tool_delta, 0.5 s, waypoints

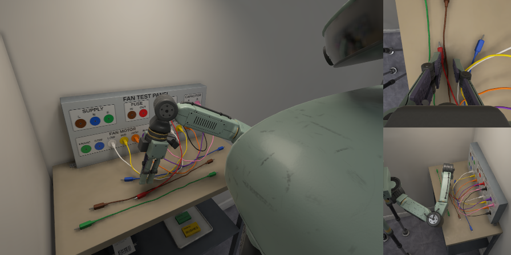R -125 456 514, -25 96 -14, -50 0 87, 22. Base. Camera 529, 3 46 89, 100 -7 0

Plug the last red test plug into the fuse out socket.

R503486524504500489500 B500501500
